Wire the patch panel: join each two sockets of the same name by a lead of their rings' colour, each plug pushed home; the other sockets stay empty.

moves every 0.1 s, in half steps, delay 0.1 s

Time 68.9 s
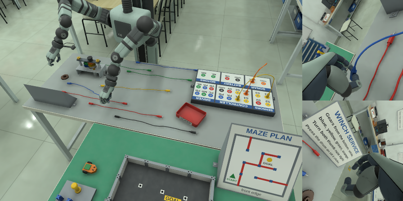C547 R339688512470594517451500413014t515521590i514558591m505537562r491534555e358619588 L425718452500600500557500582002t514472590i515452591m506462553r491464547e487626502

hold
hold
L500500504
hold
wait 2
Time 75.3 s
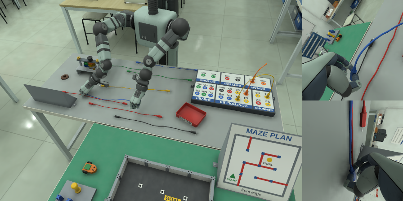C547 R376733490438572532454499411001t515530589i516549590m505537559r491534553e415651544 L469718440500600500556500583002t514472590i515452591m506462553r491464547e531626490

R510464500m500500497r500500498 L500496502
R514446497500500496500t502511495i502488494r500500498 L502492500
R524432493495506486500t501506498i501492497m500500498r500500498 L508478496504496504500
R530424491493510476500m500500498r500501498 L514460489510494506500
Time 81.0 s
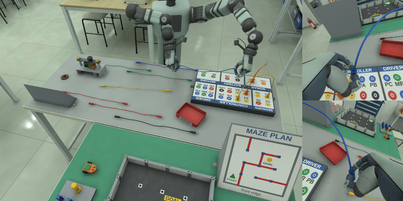C547 R529684480549587497455522413002t515529590i515549592m505538553r491536547e468627548 L606684464451587511482478596002t514472590i517452591m506462553r491464547e618629555

Lt502492497
hold
hold
hold
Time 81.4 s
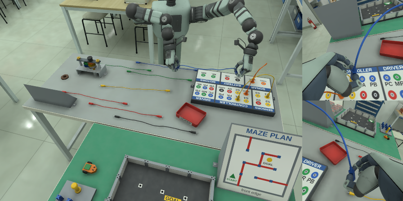C547 R529684480549587497455522413002t515529590i515549592m505538553r491536547e468627548 L606684464452587511482478596002t515472590i517452591m506462553r491464547e618629555

hold
hold
R520498497496502494500 L488498500498498504500
R546500490489506486500 L476498497496496508500
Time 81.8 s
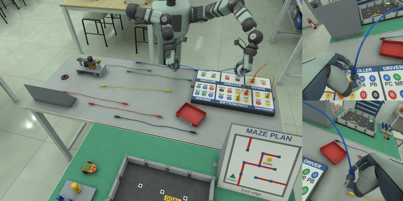C547 R529684480549587496455522413002t515529590i515549592m505538553r491536547e468627548 L606684464451587511482478596002t515472590i517452591m506462553r491464547e618629555

R571500483483510479500 L468498495494496512500
R585502480481510475500 L464502495495496516500
R585512480479510473500t501508496i502493497 L462512496493494520500
R577526481479510473500i501493497 L464528493491492524500
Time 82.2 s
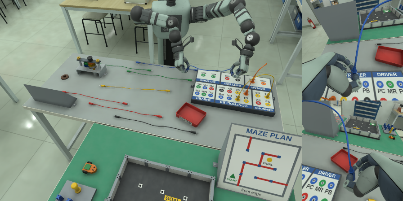C547 R547685474563576481452518414002t515529590i515549592m505538553r491536547e477632545 L598685462441580505480480596002t515472590i517452591m506462553r491464547e622631556

R561544485479510475500 L472546495489490528500
R546562490479510477500 L478564497487490529500
R534580493475508481500 L484580501485492527500t502491496
R524588495474504489500t500507496 L486590501483492523500t502492496
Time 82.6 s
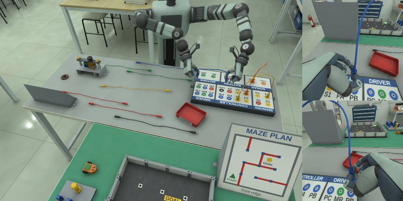C547 R558695471571562467449513415002t515529590i515549592m505538553r491536547e481640542 L593695460428569496478483596002t515472590i517452591m506462553r491464547e628639557

R514584499476502499500 L492586500481494513500t502491496
R504572502478502505500 L496572502482498503500t501492496
R498552502482500507500 L496550504486500499500i500507496
R496534502486500507500 L496534504490500498500
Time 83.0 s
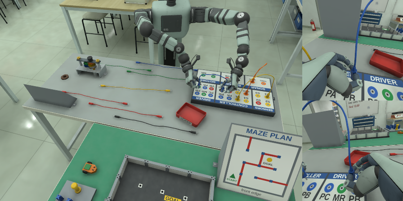C547 R561712470570556456448499415002t515529590i515549592m505538553r491536547e486652540 L592713460423562486477493597002t516472590i517452591m506462553r491464547e633652557

R496514502 L498516502
hold
hold
hold
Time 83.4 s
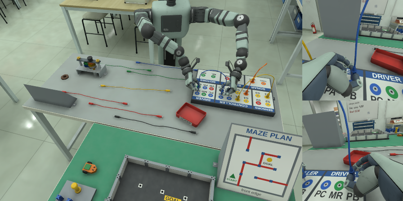C547 R561715469569556454448494415002t515529590i515549592m505538553r491536547e488655539 L592716460423562484476496597002t516472590i516452591m506462553r491464547e633656557

hold
hold
R498508500502500502500 L498506502490500498500
R496518500 L500516504482500497500
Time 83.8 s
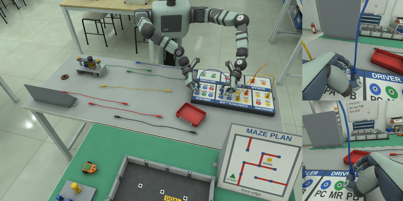C547 R561715469569556454448494415002t515529590i515549592m505538553r491536547e488655539 L592716460423562483477498597002t516472590i516452591m506462553r491464547e633656557

R496518500 L500516504
R498510500 L500510502494500500500
R498508502 L498508502498500500500
R496510504502500500500 L498510504
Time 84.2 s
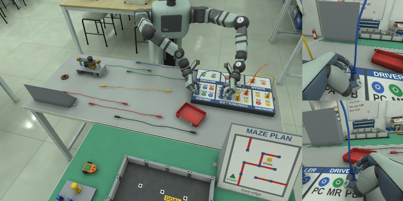C547 R561719469569557455448494415002t515529590i515549592m505538553r491536547e489656539 L592720460424561479477504597002t516472590i516452591m506462553r491464547e634659557

R498512504 L498510502
R498514502 L498512502
Rt501509496i502492496 L498512502t501491496i501508496
Rt501510495i502490494 Lt501490495i501510495
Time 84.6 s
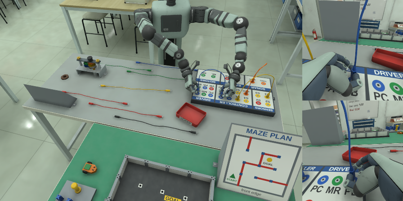C547 R560720469569557455448495415002t516529589i515549592m505538553r491536547e489658539 L592721460424561478477505597002t517472590i517452591m506462553r491464547e633660557

Rt500512494i502488493 Lt500488495i501511494
Rt500513493i502487492 Lt500487494i501513493
Rt500515492i502486491 Lt500485492i501514491
Ri501485491 Lt501484491i504516490
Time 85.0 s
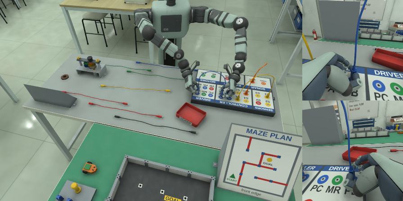C547 R561720469569557455448495415001t517530589i517549591m505538553r491536547e489658539 L592721459424561478476505597001t517471590i515452591m506462553r491464547e633661556

hold
Rt501515492 Li503516490
hold
R498504504498500500500 L498508508500500498500
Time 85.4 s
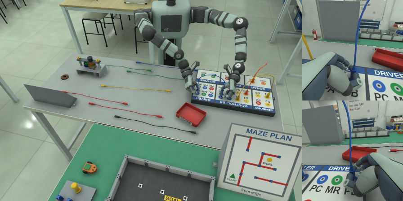C547 R560721469569557455448495415001t516530589i515549592m505538553r491536547e489658539 L592721459424561478477505597001t517471590i515452591m506462553r491464547e633661556

R498508506494500502500 L498512510490500498500
R500512506494500506500 L498516510486500497500
R500514506503500514500 L500518510494498490500
R500516506509502520500 L500516506501498484500t499485492i503516489
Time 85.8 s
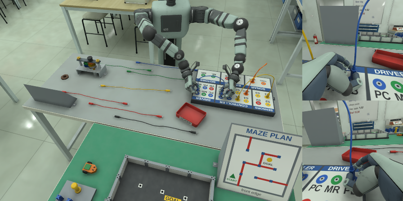C547 R560721469567557453448491415000t517530589i515549592m505538553r491536547e490659539 L592722460425560474477513596001t517471589i516452591m506462553r491464547e634662557

R498516506513502523500 L500518506507498480500
R498518506515502523500 L500520506509498478500
R500518504517502525500 L500522506509496474500
R500518506515502521500t497514493i503484489 L500522506509496478500
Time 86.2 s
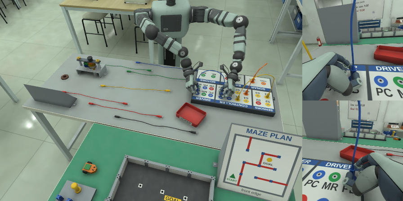C547 R560722469555572457448490415000t520531588i515549592m505538553r491536547e496658541 L593723460436572474477515596001t518470589i516452591m506462553r491464547e632657556

R498522506506500506500 L502526506506498494500
R496526506498498494500 L504530506502500508500
R496528506 L504532506
R498530506 L504534506
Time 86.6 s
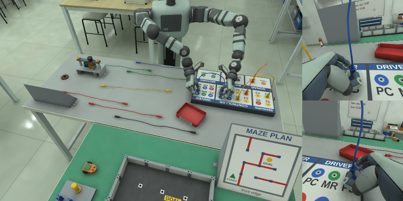C547 R560723469555572457448489415000t520531588i516549592m505538553r491536547e497658541 L593723460436572473476515596000t519470589i516451591m506462553r491464547e632657556

hold
hold
hold
hold
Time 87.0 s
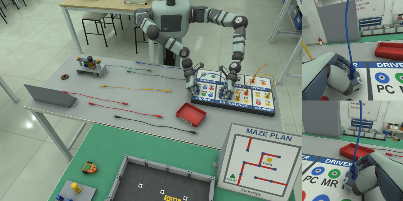C547 R560724469555572457448489415000t520531588i516549591m505538553r491536547e497659541 L593725460436572473476514596000t519470588i516451591m506462553r491464547e632658555

hold
hold
R496506504t498510495i501488493 L502508506t498490495i502512493
R496498506t499503499i500496498 L502498508t499497499i500504499
R498496504t500499500i499500500 L502496506502500500500t500501500i501500500
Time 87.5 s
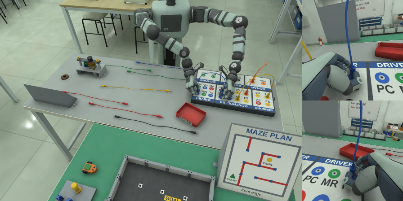C547 R560724470554572458448490415000t520531588i518549592m505538553r491536547e496659541 L593725460436572474476514596000t519470589i516451591m506462553r491464547e632658555

R496496504t500501500 L502496506t501500500i501501500
R494492506t500500499i499500500 L502486506502500494500t500500499i500500499e502494502
R490484508t500500499 L502472506503498486500
R481470515t500497500i500502499e474484495 L506454508505498476500t500503500i500498499
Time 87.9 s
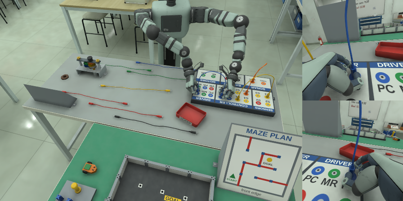C547 R560724470554573459448490415002t520530589i516551593m505538553r491536547e496658541 L594724460437574475476513596003t519471589i516449593m506462553r491464547e633656557

R473456521t498492501i499507499m500499502r500499502 L512442509509496468500t499507501i500493499m500501502r500501502
R469452523t496491502i498508499m500499506r500498505 L514436509511496464500t497509502i499492499m500500505r500502505
R469456519502498502500t496494502i498505500m500498506r500498505 L514440507510496462500t496505501i499494500m500500506r500502505
R471462513504496506500t497498501m500500506r500499505 L512438506512498461500m500500505r500501505
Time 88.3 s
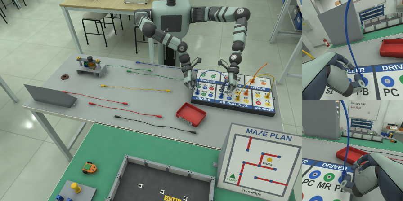C547 R554715474554573458448490415013t517522590i515558592m505536556r491534550e487650540 L597712462457588478477513596013t517478590i515443591m506463556r491466550e630641559

R468466507506494510500m500500504r500500504 L506434504515500463500t498500500m500500504r500500504
R458462504511490516500t499500500m500501503r500500503 L500432512515500463500m500500503r500500503
R446452502515486523500 L495438520513502465500r500500502
R440446502515482529500t499499500 L493450526511502472500m500500502
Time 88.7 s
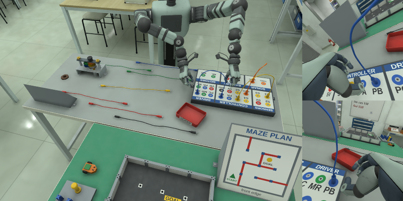C547 R548709475551578465453491412014t515521590i514559592m505536561r491534554e482644541 L600701463479597485479510597014t515479590i515441591m506463561r491466554e623630558

R438446503515482531500 L493464528509502476500
R438446501515482531500 L493474528509502480500
R438446501515482531500 L493478528507502482500
R436448501513482531500 L493478530507502482500
